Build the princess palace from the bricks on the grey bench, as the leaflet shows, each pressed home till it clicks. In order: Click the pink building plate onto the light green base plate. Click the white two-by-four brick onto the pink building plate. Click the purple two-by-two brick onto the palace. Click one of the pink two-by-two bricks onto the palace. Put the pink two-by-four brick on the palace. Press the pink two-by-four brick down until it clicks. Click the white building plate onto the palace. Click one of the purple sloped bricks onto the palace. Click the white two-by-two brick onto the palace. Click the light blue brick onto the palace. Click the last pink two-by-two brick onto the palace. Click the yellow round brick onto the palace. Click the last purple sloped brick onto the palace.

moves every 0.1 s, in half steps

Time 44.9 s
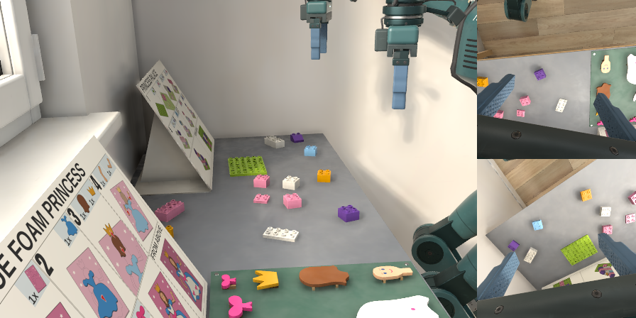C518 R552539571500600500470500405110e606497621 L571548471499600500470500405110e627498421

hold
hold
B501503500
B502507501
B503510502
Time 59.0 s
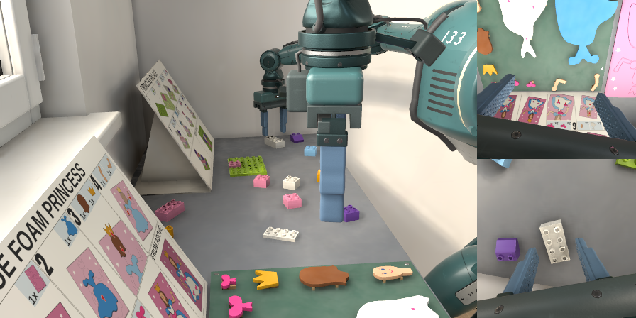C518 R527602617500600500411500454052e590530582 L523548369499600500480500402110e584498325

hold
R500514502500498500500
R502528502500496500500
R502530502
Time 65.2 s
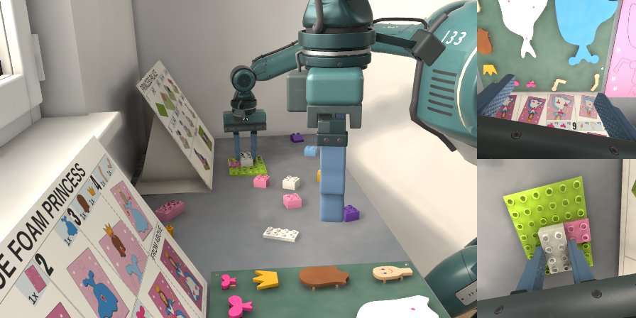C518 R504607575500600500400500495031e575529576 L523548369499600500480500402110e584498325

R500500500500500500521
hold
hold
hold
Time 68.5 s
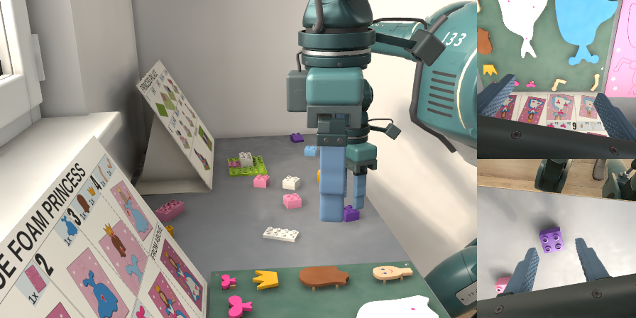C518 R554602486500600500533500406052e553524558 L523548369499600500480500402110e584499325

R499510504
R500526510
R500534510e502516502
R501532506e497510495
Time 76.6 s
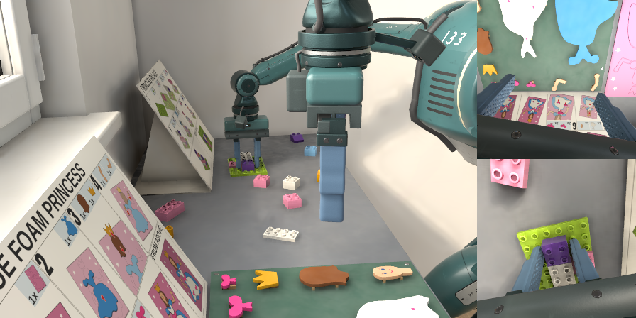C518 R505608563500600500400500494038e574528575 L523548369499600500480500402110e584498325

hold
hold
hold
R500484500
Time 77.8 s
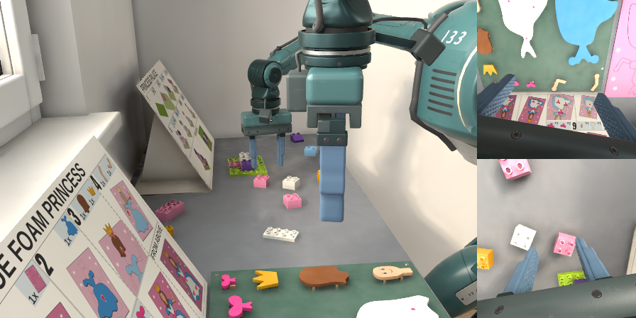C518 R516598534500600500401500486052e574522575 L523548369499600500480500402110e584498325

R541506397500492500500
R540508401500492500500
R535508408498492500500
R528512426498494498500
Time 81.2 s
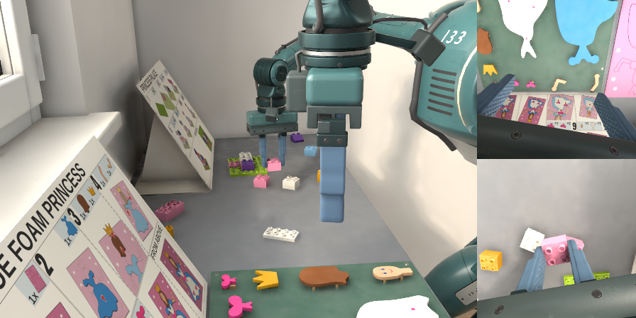C518 R518597534500600500401500485031e576521576 L523548369499600500480500402110e584498325

R468498596502504500500
R468500594500506500500
R468500594500506500500
R468498594502506500500
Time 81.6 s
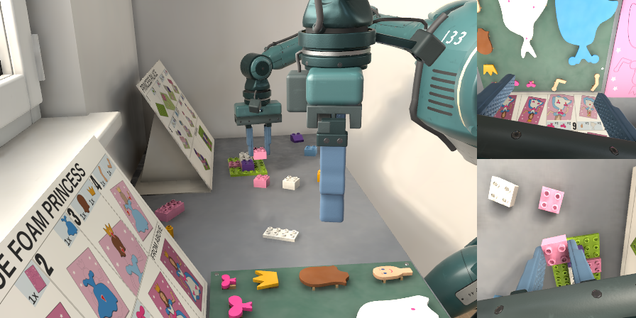C518 R512596553500600499401500488031e580523578 L523548369499600500480500402110e584498325

R468498594502506500500
R472500587502506500500e489500494
R474504573
R481512554502502502500
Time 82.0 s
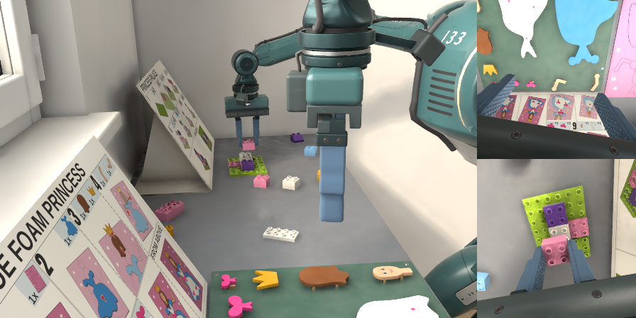C518 R505596574500600500400500493031e577524577 L523548369499600500480500402110e584498325

R488520535
R493516517
R497510504
R500504500500502500500
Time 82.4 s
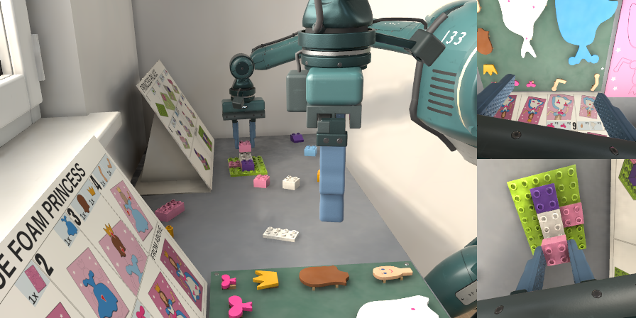C518 R503600579500600500400500493031e576526576 L523548369499600500480500402110e584498325

R500502500
hold
hold
R502502500
R502506500500498500500
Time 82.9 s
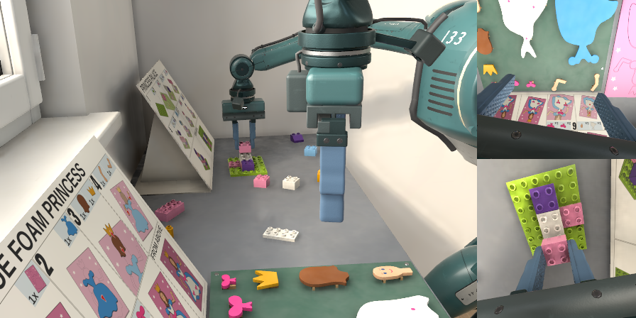C518 R503600579500600500400500494031e576526576 L523548369499600500480500402110e584498325

R502508500
R500506500
R500504500
R500504500
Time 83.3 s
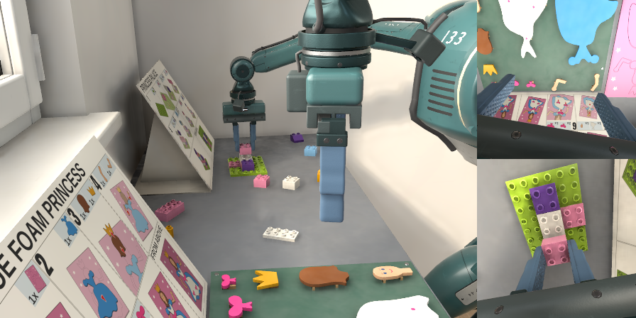C518 R504601579500600500400500493031e576527576 L523548369499600500480500402110e584498325

R500506500
hold
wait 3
R500508500
R502514498
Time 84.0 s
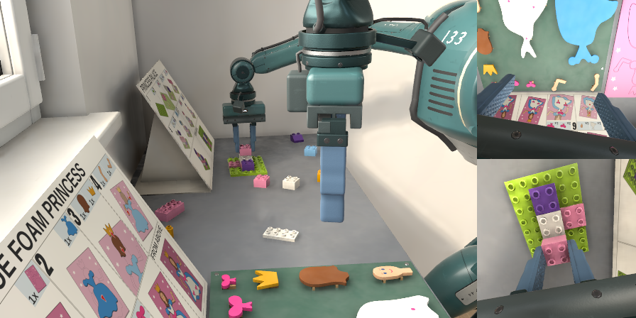C518 R504602579500600500400500493031e575527576 L523548369499600500480500402110e584498325

R502520500
R502522500
R502518498
hold
R502510498
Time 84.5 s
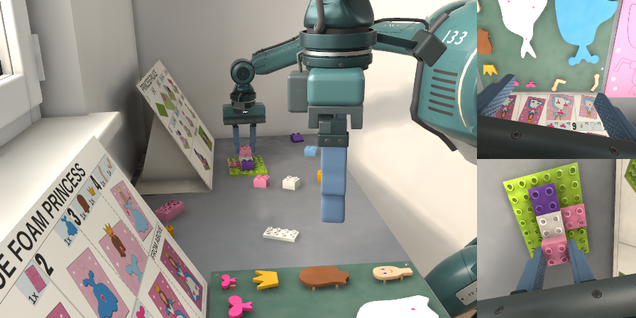C518 R504603579499600500400499493031e575528576 L523548369499600500480500402110e584498325

R502504500
R502502500
R500500500
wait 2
R500500500500500500521
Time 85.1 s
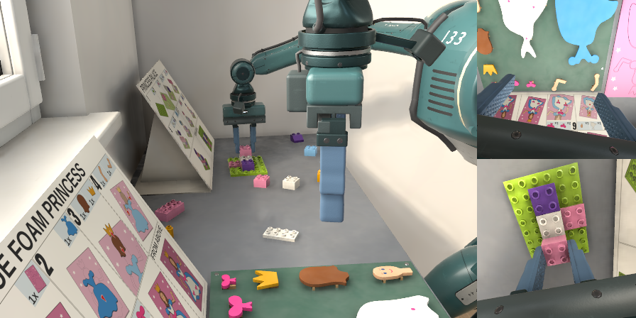C518 R504603579500600500400500493031e576528576 L523548369499600500480500402110e584498325

hold
hold
hold
hold
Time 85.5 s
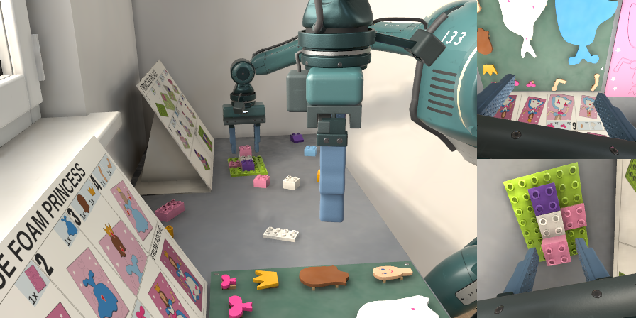C518 R504603579500600500400500493052e576528576 L523548369499600500480500402110e584498325

hold
R500486498
R501458496
R498444477498504500500e504474501
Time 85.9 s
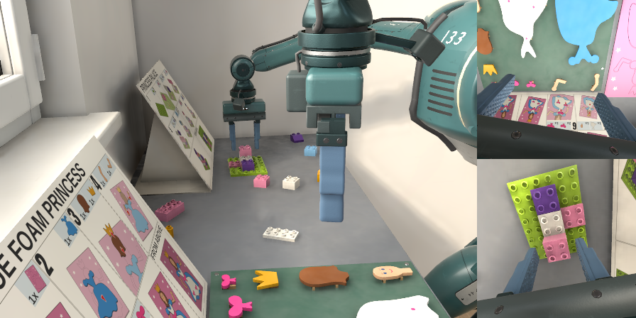C518 R504599579500600500400500493052e576526577 L523548369499600500480500402110e584498325

R493452442494512501500e496476497
R490472415494516501500e489480492
R490492403492516501500
R489504397492516501500
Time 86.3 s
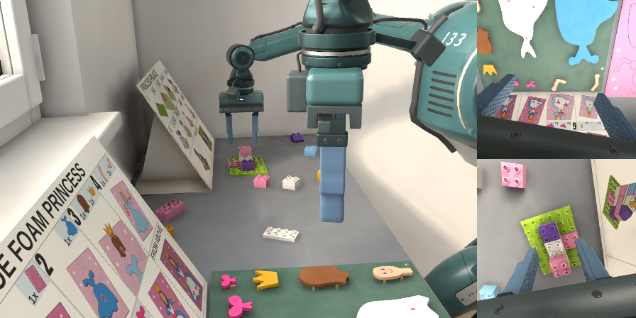C518 R502592562499600496400499503052e575522575 L523548369499600500480500402110e584499325

R487508394491518503500
R489508397491518503500
R489508397489516502500e471498481
R489508397492516501500e467494476
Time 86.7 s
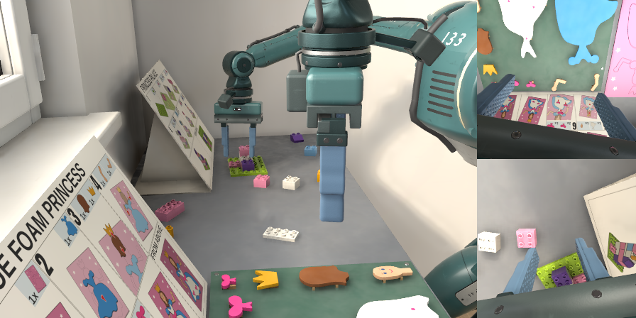C518 R499593539496599490401498517052e569522572 L523548369499600500480500402110e584498325

R489508397492516501500e462498471
R484508398491516503500e462502470
R476506401491518503500e457502463
R457508414491518503500
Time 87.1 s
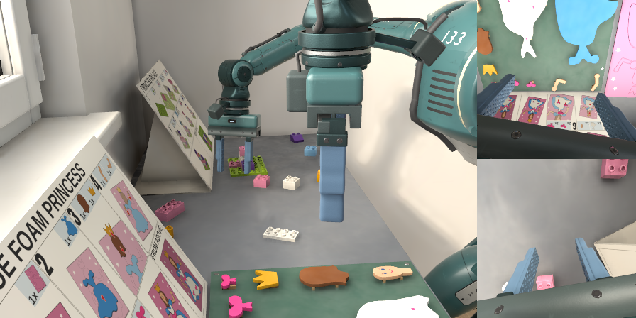C518 R495595517493599485404498529052e560522564 L523548369499600500480500402110e584498325

R432508434491516503500
R413508449491516503500
R405508462491516503500
R408506469491516503500
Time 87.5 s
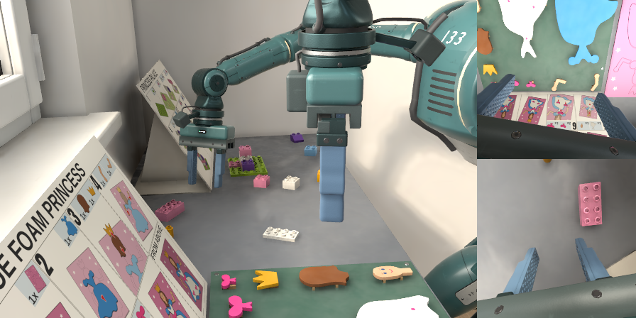C518 R478597505490597479409499541052e547527550 L523548369499600500480500402110e584498325

R415508474493514503500
R432512481495510503500
R453520488497508504500
R472518495
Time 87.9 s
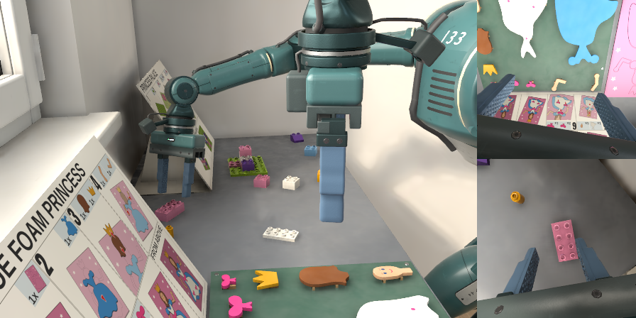C518 R464599500487596476413501549052e540534535 L523548369499600500480500402110e584498325

R488510500500502502500
hold
hold
hold
hold
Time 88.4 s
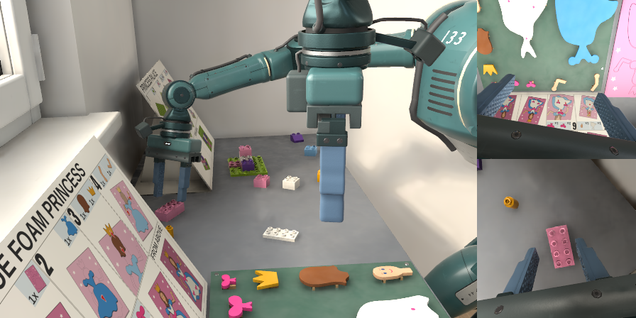C518 R461601500486596476413500550052e540535534 L523548369499600500480500402110e584498325

hold
R498498502
hold
hold
hold
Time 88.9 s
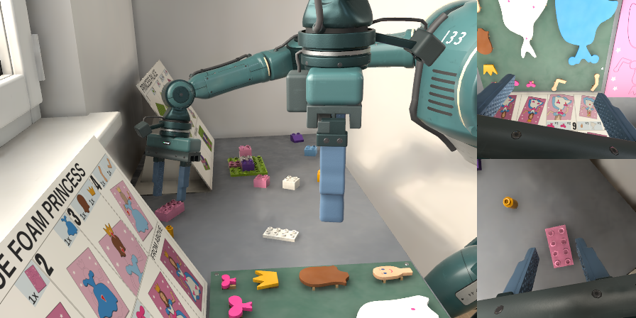C518 R461601500486596476413500550052e540535534 L523548369499600500480500402110e584498325

R498518500
R498534502e496512487
R498538502
R496526501
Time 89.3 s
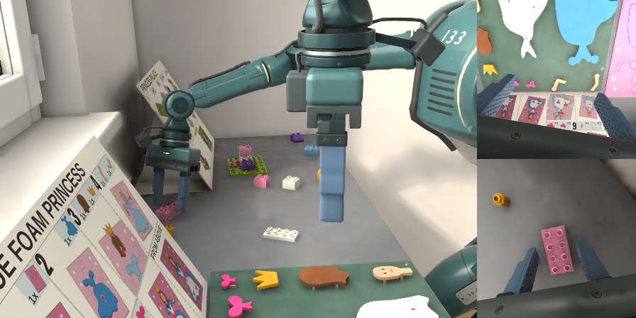C518 R461607500486596476413500550052e539537531 L523548369499600500480500402110e584498325

R498516502
hold
R500500500
hold
R500498500500500500460
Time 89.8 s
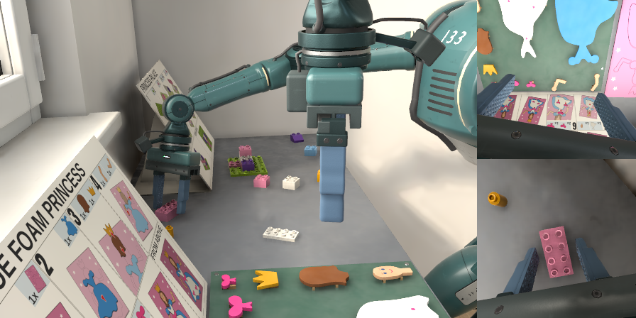C518 R460608500486596476413500550052e539539530 L523548369499600500480500402110e584498325

R500500500500500500460
R500500500500500500460
R500500500500500500463
hold
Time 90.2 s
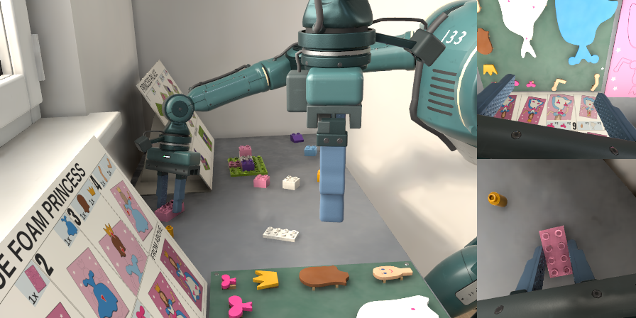C518 R460608500486596476413500550031e539539530 L523548369499600500480500402110e584498325

hold
R502496500
R512474502
R528454503500498500500
R558458503500492500500
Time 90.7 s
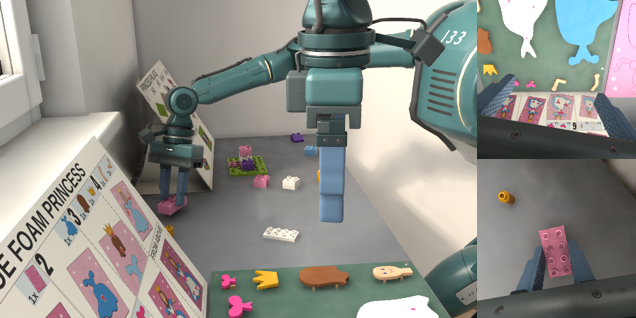C518 R463603501486596476413499549031e541534536 L523548369499600500480500402110e584498325

R586474504498486498500
R604484507498482498500e551464585
R610486506500480498500
R610488512498480498500
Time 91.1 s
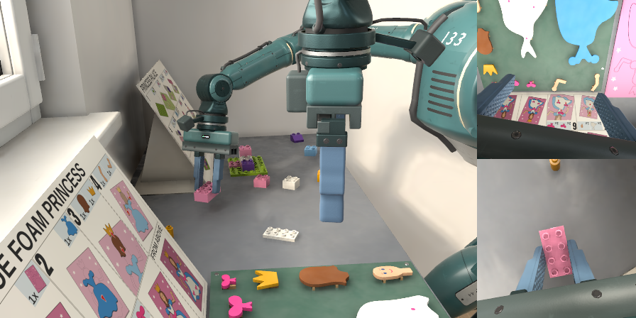C518 R481599502488596475408499540031e551526555 L523548369499600500480500402110e584499325

R604488523498482498500
R578488553500482498500
R545490584500480498500e560494552
R519490605498480498500
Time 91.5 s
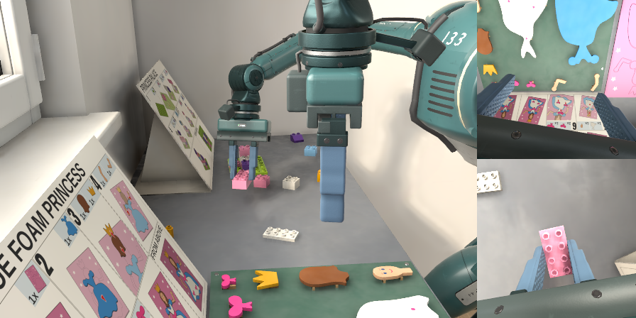C518 R501596513492596473403499525031e565524569 L523548369499600500480500402110e584499325

R508490611500480498500
R506490610502482498500
R504490610502482500500
R504490610500480500500e530502517
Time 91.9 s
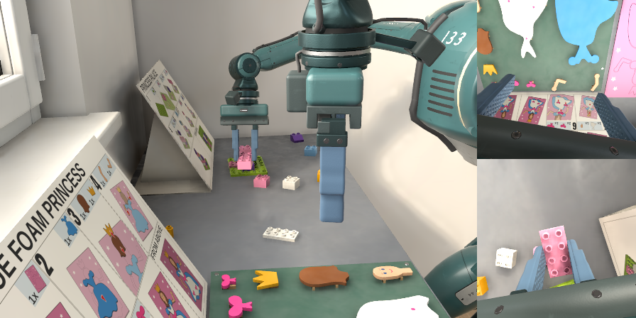C518 R503593537497596473401500511031e574526575 L523548369499600500480500402110e584499325

R502490610500480500500e517496509
R503492604500482500500
R503492594502484500500
R502502571502488500500
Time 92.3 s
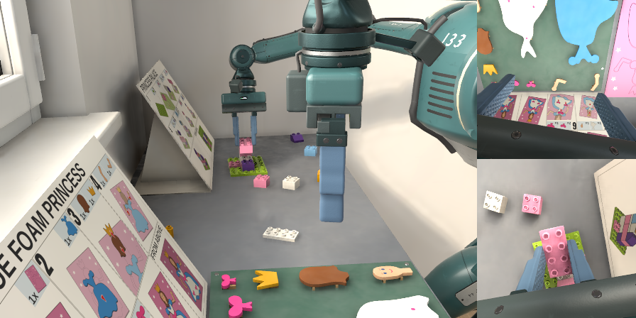C518 R504591560501596472400500497031e577526577 L523548369499600500480500402110e584499325

R502516549502492498500
R500516526
R501512508
R500506500500500502500
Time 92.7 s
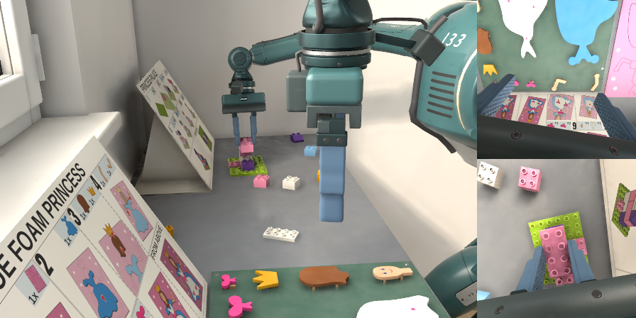C518 R504594567502596473400500493031e576528577 L523548369499600500480500402110e584499325

hold
hold
hold
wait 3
R500506498
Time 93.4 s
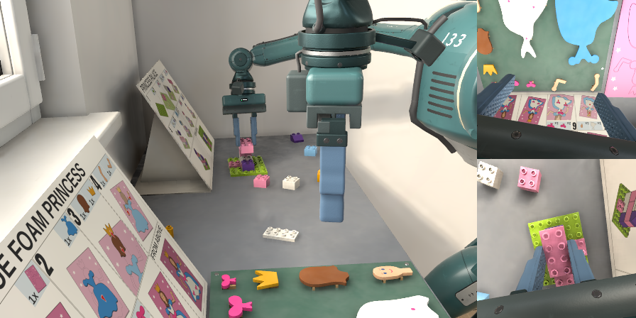C518 R504594567502596472400500493031e577528577 L523548369499600500480500402110e584499325

R502512498
R502516498
R500516500
R500516500
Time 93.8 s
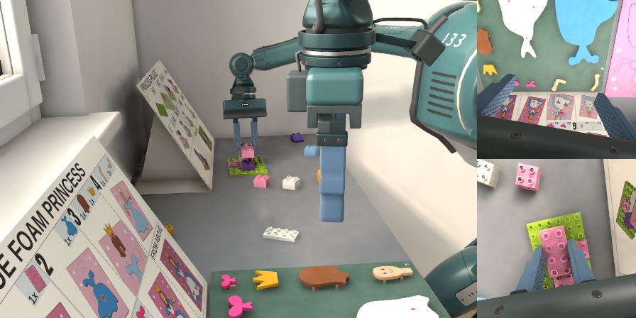C518 R505598566502596472400500493031e577529577 L523548369499600500480500402110e584499325

R500516500
R500514502
R500510502
R500506500
